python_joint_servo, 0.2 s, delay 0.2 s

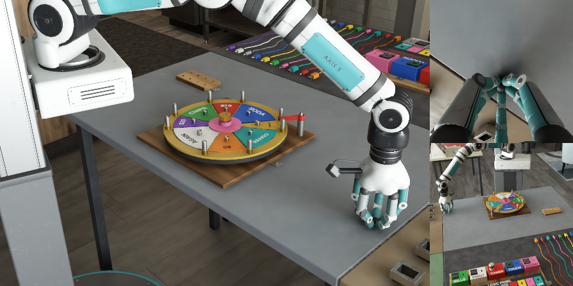R joints 44 69 60 0 51 -53, 552 -475 15, 0 0 -100, 99 15 0, 16, tips 0 -16 147, 15 -5 147, 10 13 147, -9 13 147, -15 -5 147. Torso joints 733. Base. Camera -118 -1170 725, 35 79 -50, 91 -42 -2
arm.servo_j([0.768, 1.199, 1.052, -0.001, 0.888, -0.920])
arm.gripper.move(0.016)
arm.move_thumb(0.000, -0.016, 0.147)
arm.move_index(0.015, -0.005, 0.147)
arm.move_middle(0.010, 0.013, 0.147)
arm.move_ring(-0.009, 0.013, 0.147)
arm.move_little(-0.015, -0.005, 0.147)
torso.move(0.733)
base.move(0.000, 0.000, 0.000)

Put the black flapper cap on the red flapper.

arm.servo_j([0.768, 1.199, 1.052, -0.001, 0.886, -0.920])
arm.gripper.move(0.000)
arm.move_thumb(0.000, -0.010, 0.144)
arm.move_index(0.007, -0.002, 0.143)
arm.move_middle(0.005, 0.007, 0.144)
arm.move_ring(-0.005, 0.007, 0.144)
arm.move_little(-0.007, -0.003, 0.143)
